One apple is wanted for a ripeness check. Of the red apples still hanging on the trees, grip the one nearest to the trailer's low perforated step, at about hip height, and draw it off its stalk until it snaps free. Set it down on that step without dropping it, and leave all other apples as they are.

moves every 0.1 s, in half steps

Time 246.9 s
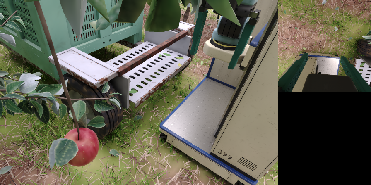C539 R543552348500600499422500562080e584481428

R500498500
R492510498497500501500
R478528490495500504500e483504502
R461546483491500509500e475508500
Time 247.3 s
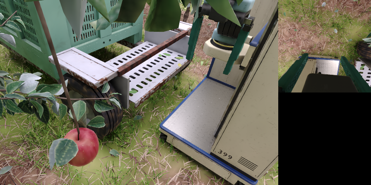C539 R540556346497600497421500562080e583482428

R446562477487502511500
R436570471481502514500
R424572467479500518500
R417562463475500520500
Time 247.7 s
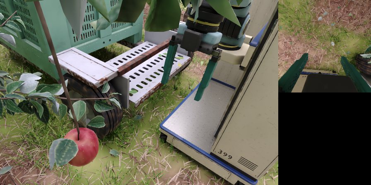C539 R525571339486598483422500562080e577485426

R414552461472500521500
R416536462470502525500
R420520463470502525500
R425506463470502525500
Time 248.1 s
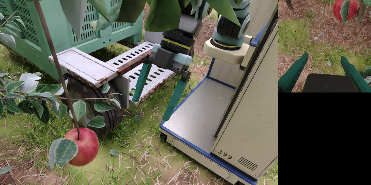C539 R507578330470588463423500563080e573488423

R427498466470502525500
R432490469470502525500
R438484472470502525500
R443480475473502524500
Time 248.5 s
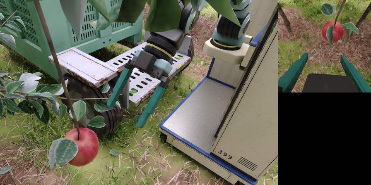C539 R495577324457574448423500564080e570490422

R452480480477502521500
R461484483481502517500
R471486486484500512500
R480488491489500508500
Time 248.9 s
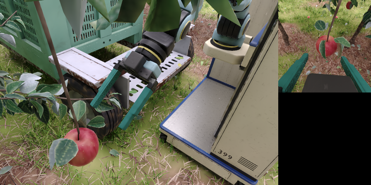C539 R486574320448560439424500565080e569492419

hold
R500496500499500502500
hold
hold
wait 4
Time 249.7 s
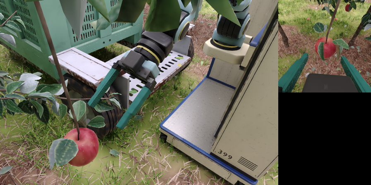C539 R485573320447557438424500565080e569492419

R490506490
R476516477
R467528468
R466530463
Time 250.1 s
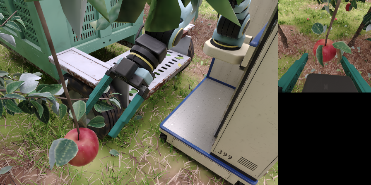C539 R480576316447558438424500565080e565497415

R468530464
R472528468
R476524473
R480520478
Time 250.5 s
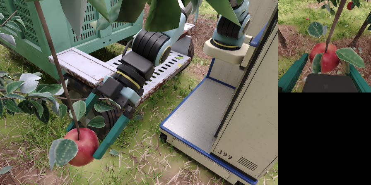C539 R474582309447558438424500565080e559506409

R483516481
R485516482
R487512486
R491506491
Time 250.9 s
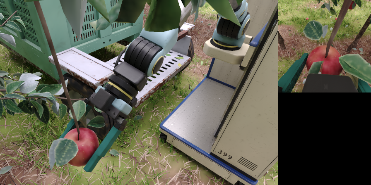C539 R470587304447558438424500565080e556512407

hold
R500498500
R500498500500500500494
hold
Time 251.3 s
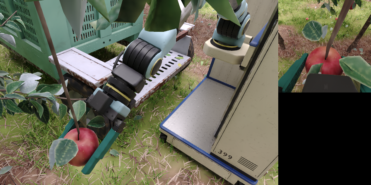C539 R470587303447557438424500565077e556513406

R502498501500500500494
hold
R502498501500500500494
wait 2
R507498508
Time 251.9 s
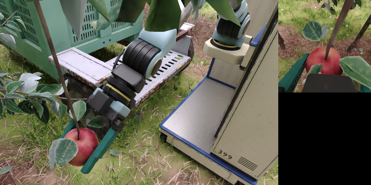C539 R470587303447558438424500565076e556513406

R512498516
R519494527
R524494534
R531496543
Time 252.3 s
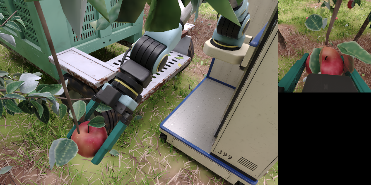C539 R473587308447557438424500565076e559508408

R533496544
R521496528
R508498511
hold
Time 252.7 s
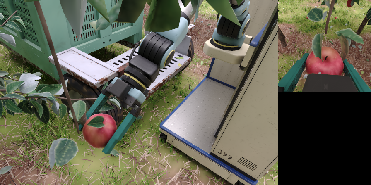C539 R478587315447558438424500565076e562503411

hold
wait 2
R510514519
R518532542
R526546560
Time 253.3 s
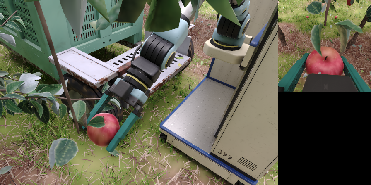C539 R480591319447557438424500565076e563501412

R529556571500502500500
R532564578
R535564581500504500500
R534564583500506500500
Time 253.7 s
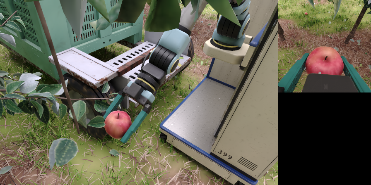C539 R487605335446557439425500566076e564499413

R535566581500506500500
R535568581500506500500
R536566579500508500500
R537566582503510499500
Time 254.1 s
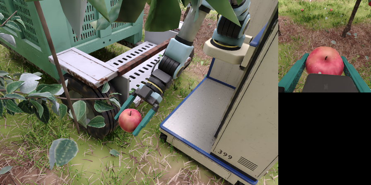C539 R494620353442557441429500570076e563502411

R536564584502512501500
R534564583500512500500
R534564583500514500500e485544469
R534564583500516500500e485552464
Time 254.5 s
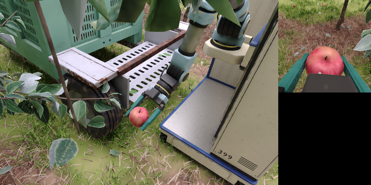C539 R502634371437557447436500577076e560510405

R536562584500518500500
R537562587500518500500
R536560588500520500500
R535558590500522500500
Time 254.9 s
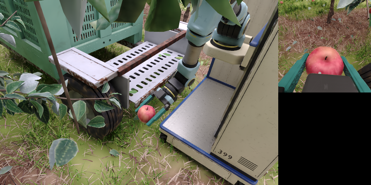C539 R509647387431557455445500584076e555524398

R536556591500524500500
R535554593500524500500
R534550595500526500500e476590482
R535548597500528500500
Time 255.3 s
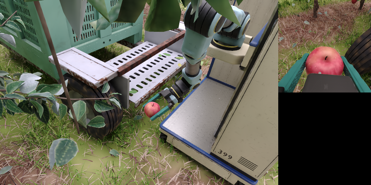C539 R517660410424557470463500593076e549543394

R533544601500530500500
R531540604500532500500
R528536607502532501500
R527532609500534500500
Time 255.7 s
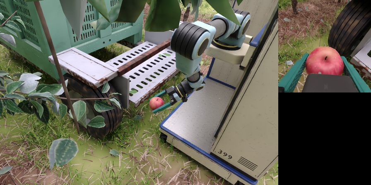C539 R524670433419557489486500599076e541564396

R523524611500536500500
R517518614500536500500
R511512616500536500500
R504504617500538500500
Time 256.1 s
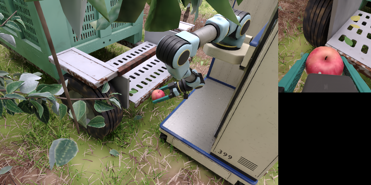C539 R528674455418557508510500600076e532577407

R495498616500538500500
R487494614501536498500
R483492609501534498500
R481490597500532500500
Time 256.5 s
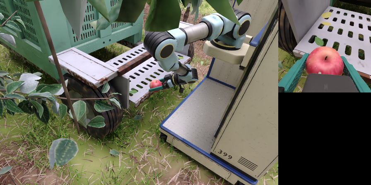C539 R525674483425557532540500592076e521576423

R482490582500528500500
R483490564502522501500
R486492550502518501500
R492494527500510500500
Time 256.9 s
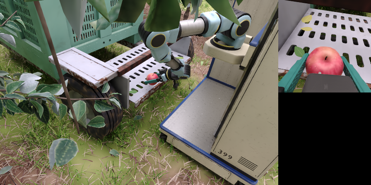C539 R522673497431557545554500584076e515571433

hold
hold
R500498500
R499498502
R485502510
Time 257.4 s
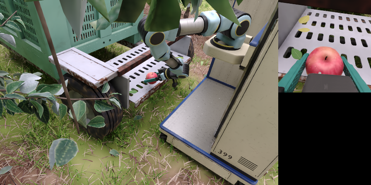C539 R521672499432557546556500583076e515570435

R468506521
R452510533
R444514540e491492529
R438516541e491492529
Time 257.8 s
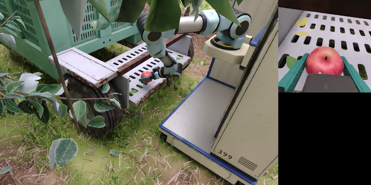C539 R511675506432557546556500583076e513568440

R438516541e491496532
R446520539
R455524532
R467524523
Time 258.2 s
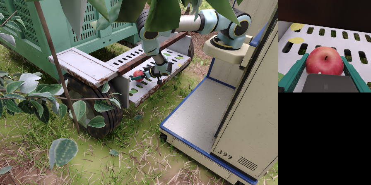C539 R499680514432557546556500583076e511569446

R478520515
R486518508
R493514505
R496510503
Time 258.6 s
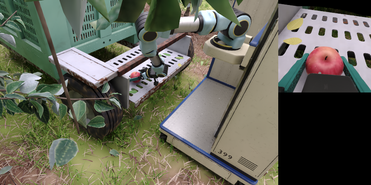C539 R496685516432557546556500583076e511572449

R499508502
R499508502
hold
hold
R499508502499500497510
